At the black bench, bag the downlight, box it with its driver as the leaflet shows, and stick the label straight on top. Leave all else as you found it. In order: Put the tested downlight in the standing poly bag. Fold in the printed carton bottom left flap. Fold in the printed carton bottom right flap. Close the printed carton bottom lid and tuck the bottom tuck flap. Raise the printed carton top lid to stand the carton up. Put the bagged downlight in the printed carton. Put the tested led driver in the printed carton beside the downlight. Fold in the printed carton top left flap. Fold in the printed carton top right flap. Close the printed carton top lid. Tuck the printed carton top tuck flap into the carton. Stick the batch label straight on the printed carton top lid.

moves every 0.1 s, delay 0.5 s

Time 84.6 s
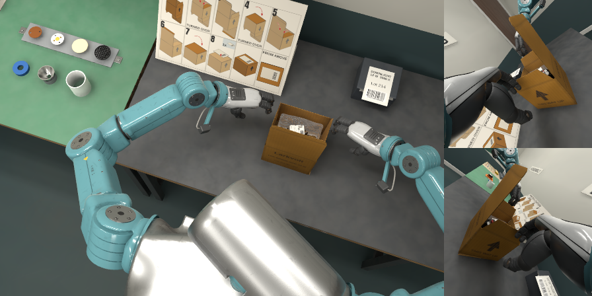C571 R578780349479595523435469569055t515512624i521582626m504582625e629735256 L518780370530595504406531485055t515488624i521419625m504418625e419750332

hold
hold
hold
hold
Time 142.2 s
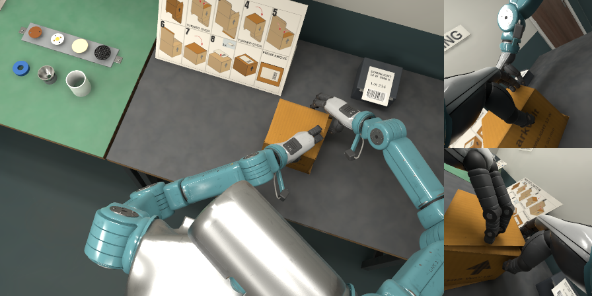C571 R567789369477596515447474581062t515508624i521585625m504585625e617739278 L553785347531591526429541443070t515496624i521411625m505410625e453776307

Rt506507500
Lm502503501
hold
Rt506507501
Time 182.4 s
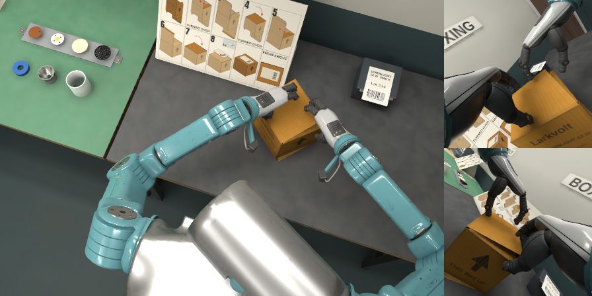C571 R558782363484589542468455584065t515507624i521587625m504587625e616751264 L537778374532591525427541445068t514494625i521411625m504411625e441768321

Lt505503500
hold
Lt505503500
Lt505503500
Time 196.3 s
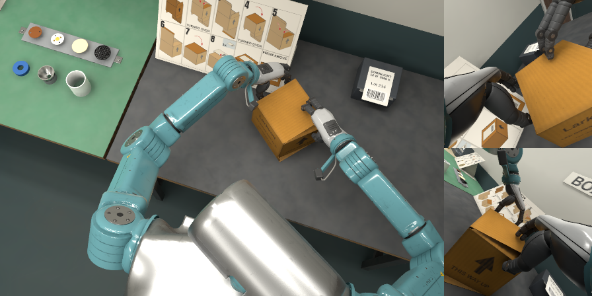C571 R557784365483589541465455582065t515506624i521587625m504586625e616750266 L533788393517599499419513442070t515496624i521411625m504411625e450755335

R498501504m501500500 L502500496
R497501504 L502500495
R496501504m501500501 L503500495i501500500
R496501505 L504500494t501500501
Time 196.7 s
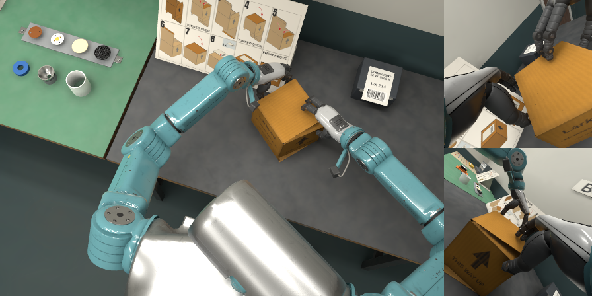C571 R559784367475590537450456575066t515506624i521587625m503587625e622736272 L534788392517599499420513442070t515496624i521411625m504411625e451756335

R496501505500500500500i500499500 L505500494i502500500
R496502505t501509501i500496500m500498500e497498506 L506501493t502500501i503500500
Rt500512501i500495500 Lt503500500
R497502504 Lt504500500
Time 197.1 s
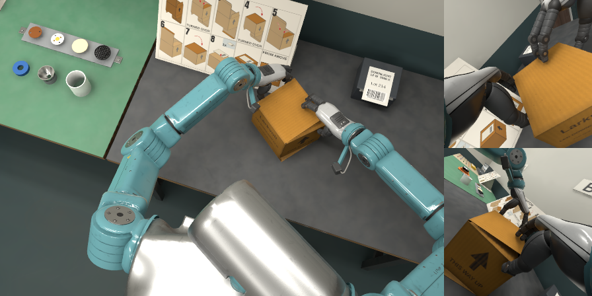C571 R559784368476590536450456575070t515502624i521587625m504587625e621736274 L534788391517599500420513442070t514496624i520411625m504411625e450756334

L506501494t505499500
Li504500500
Lt506499500
Li505500500
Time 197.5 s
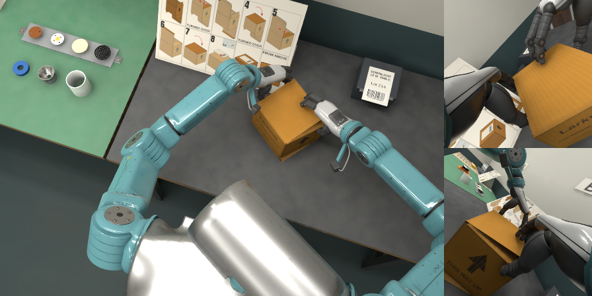C571 R558784369476590536450457575072t515498624i521584625m505587625e620734275 L534788390517599500420513441070t512496625i519411625m504411625e450756334

Lt507499500
Li506500501
hold
Lt506500501i506500501
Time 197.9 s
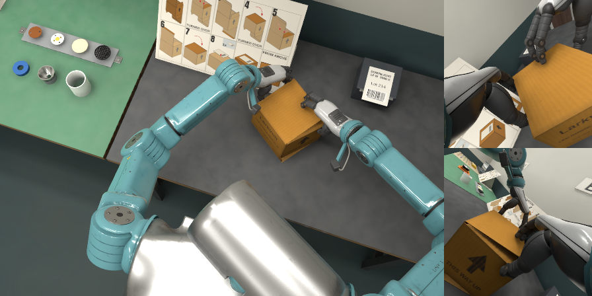C571 R558783369477591535450457575072t515498624i521583625m505586625e620734276 L534788390517599500421513441070t513496624i519411625m504411625e450757334

Li506501500
Lt506499501i506501500
Li506501500
Li506500500
hold
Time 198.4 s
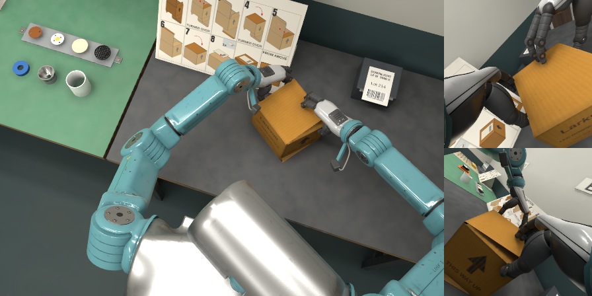C571 R558783369477591535450458575072t515497624i521583625m505586625e620734276 L534788390517599500421513441071t515496624i520410626m504411625e450757334

hold
hold
Lt505498500
hold
hold
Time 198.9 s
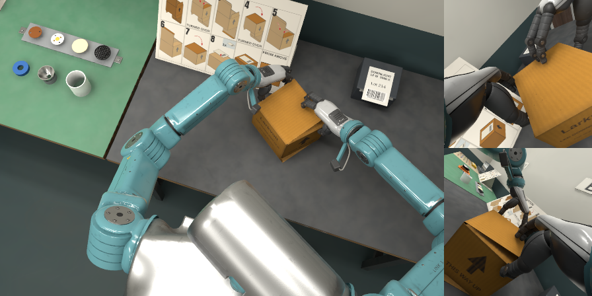C571 R558783369477591535450458575072t515497624i521583625m505586625e621734276 L534788391517599500421513440070t516496625i521411625m504411625e450757334

Lt504499499
hold
L507501493500503500500
R495502504 L508500492500505500500t504499500
R494501506 L508500492500506500500
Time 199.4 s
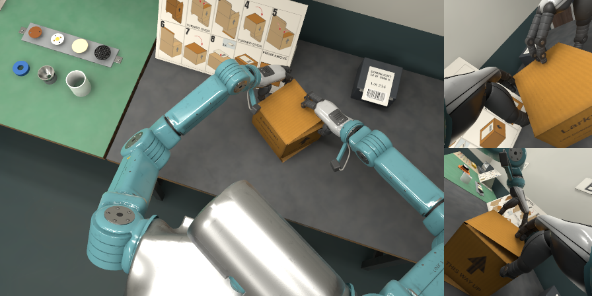C571 R558783369477591535450458575072t515497624i521583625m505586625e621734276 L534788391517599500421513440070t516496625i522411625m504411625e450757334

R494501507 L509501491500506500500
R494501507 L509501490500506500500t503500501
R493501507 L510501489500507500500
R493502507 L510501489500507501500t502500501
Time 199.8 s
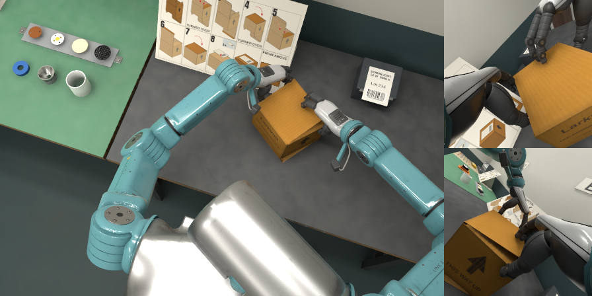C571 R558783369477591535450458575073t515496624i521583625m505586625e620734276 L534788390517599499420513441069t516495624i521411625m504411625e450756334

R492502508 L511501488500507501500
L511502488500507500500
L511502488t502501500i508501501
Lt501501500
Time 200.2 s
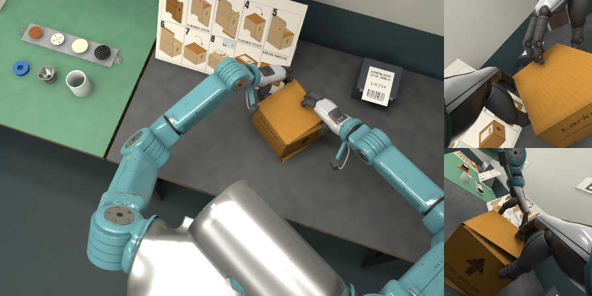C571 R558783370477591535450458576076t515493623i521583625m505585625e620734277 L534788390517598499418514444069t517495624i520410625m504411625e450756334

hold
hold
Li509502500
Li510502500
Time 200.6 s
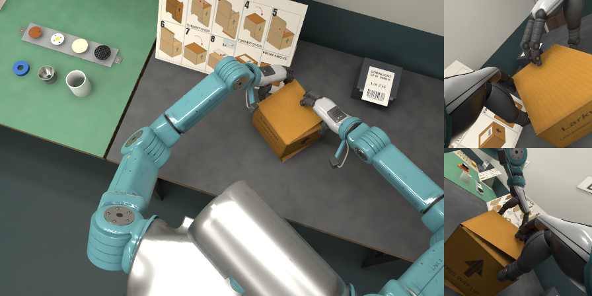C571 R558783370478591534450459576079t515490623i521583625m505585625e620734277 L534788390517598498417514445069t516495625i518410625m504411625e451756335

hold
Li510502501
Lt501501500i511502501
hold
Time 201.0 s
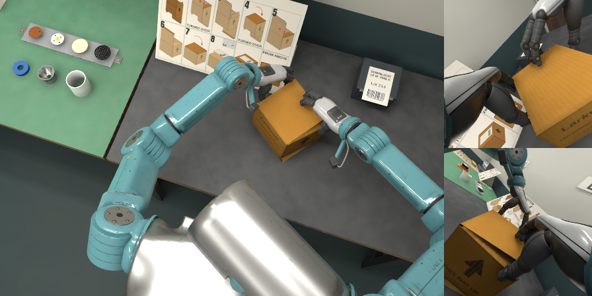C571 R558783370478591534450459576079t515490623i521583625m505585625e620734277 L534788390518598498418514445070t516495625i518410625m504411625e451756335

Lt501501499
Li512503500
Lt500501499
Lt500501500i512503500
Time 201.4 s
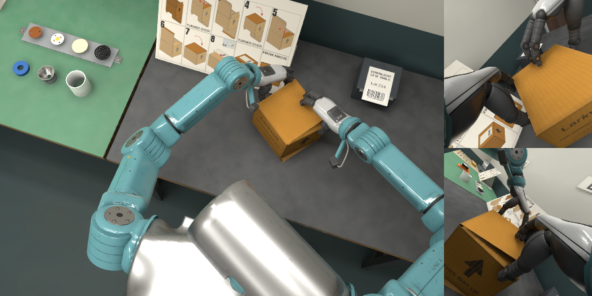C571 R558783370478591534450459576079t515490623i521583625m505585625e620734277 L534788390518598498418514445070t516495625i518410625m504411625e451756335

Li512502500
Li512502500
Li512502500
Lt500499500
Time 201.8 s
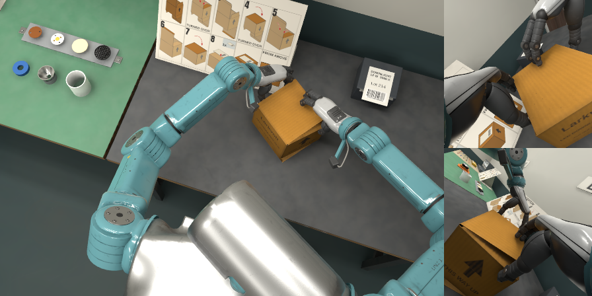C571 R558783370478591534450459576079t515490623i521583625m505585625e620734277 L534788390518598498418514445070t516496624i520411625m504411625e451756335

hold
hold
hold
hold
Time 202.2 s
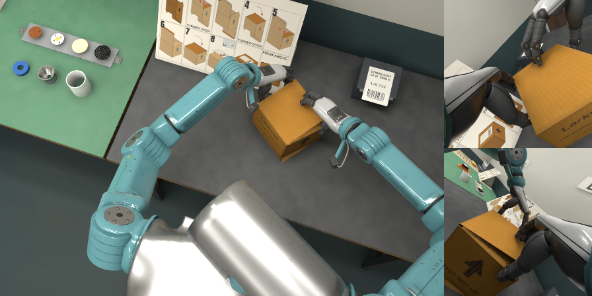C571 R558783370478591535450459576079t516489623i521583625m505585625e620734277 L534788390518598498418514444071t516497624i521411625m504411625e451756334

Li512503501
hold
hold
hold
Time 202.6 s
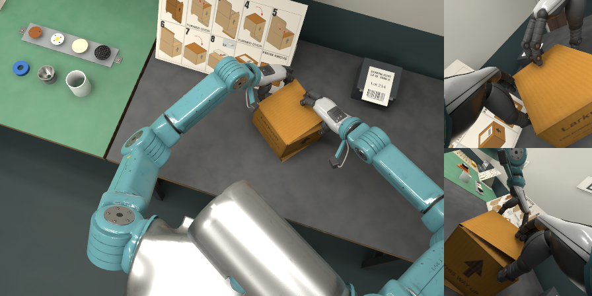C571 R558783370478591535450459576079t516489623i521583625m505585625e620734277 L534788390518598498418514444070t516496624i521411625m504411625e451756334

hold
Li511504500
hold
hold
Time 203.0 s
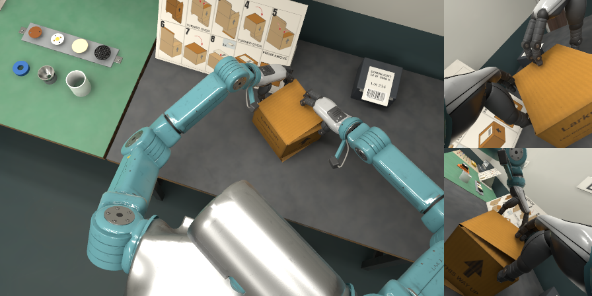C571 R558783370478591535450459576079t516489623i521583625m505585625e620734277 L534788390518598498418514444070t516496624i522410626m504411625e451756334

Li510503500
hold
hold
hold
hold
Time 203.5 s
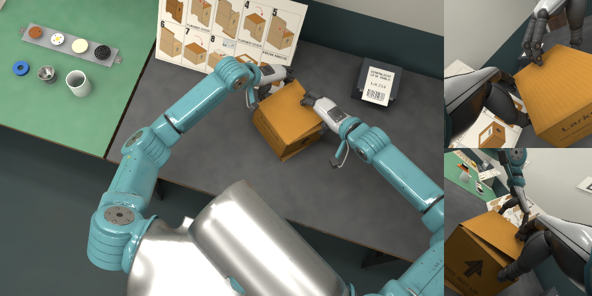C571 R558783370478591535450459576079t516489623i521583625m505585625e620734277 L534788390518598498418514444070t516496624i522411626m504411625e451756334

hold
hold
hold
hold
hold
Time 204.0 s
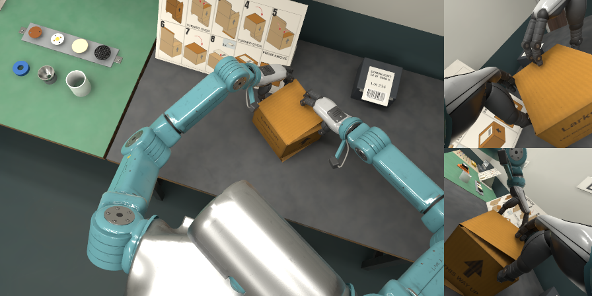C571 R558783370478591535450459576079t516489623i521583625m505585625e620734277 L534788390518598498418514444070t516496624i522411625m504411625e451756334

Li509503500
hold
hold
hold
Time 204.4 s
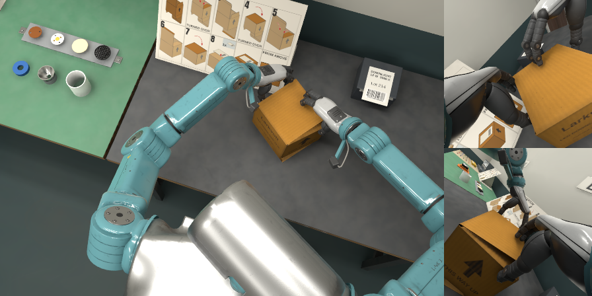C571 R558783370478591535450459576079t516489623i521583625m505585625e620734277 L534788390518598498418514444070t516496624i522411625m504411625e451756334

hold
hold
hold
hold
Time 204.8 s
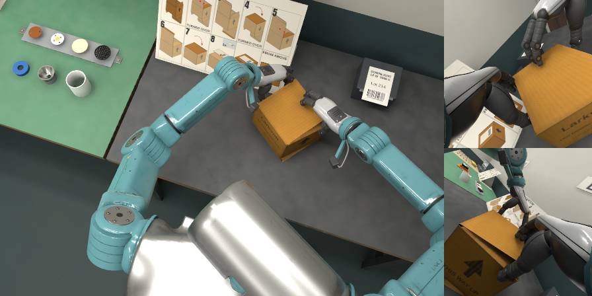C571 R558783370478591535450459576079t516489623i521583625m505585625e620734277 L534788390518598498418514444070t516496624i521411625m504411625e451756334

hold
hold
hold
hold
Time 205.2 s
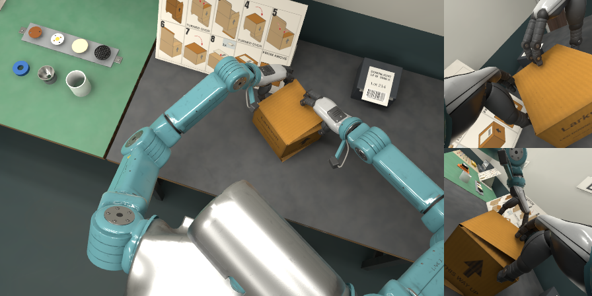C571 R558783370478591535450459576080t516489623i521583625m505585625e620734277 L534788390518598498418514444070t516496624i521411625m504411625e451756334

hold
hold
hold
Li509502501
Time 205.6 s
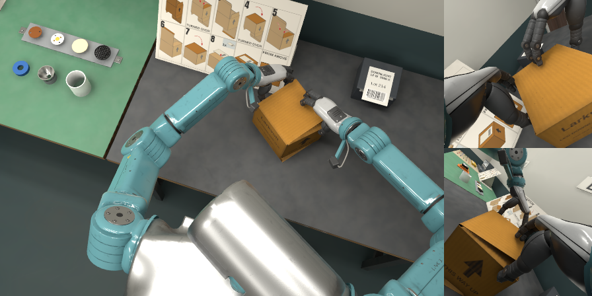C571 R558783370478591535450459576080t516489623i521583625m505585625e620734277 L534788390518598498418514444070t516496624i521411625m504411625e451756334

hold
hold
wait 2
Li509504500
hold
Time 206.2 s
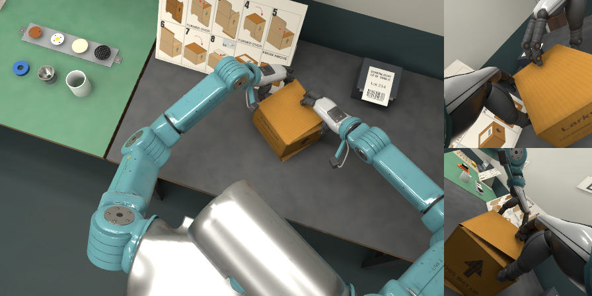C571 R558783370478591535450459576080t516489623i521583625m505585625e620734277 L534788390518598498418514444070t516496624i521410626m504411625e451756334

hold
hold
hold
hold
hold
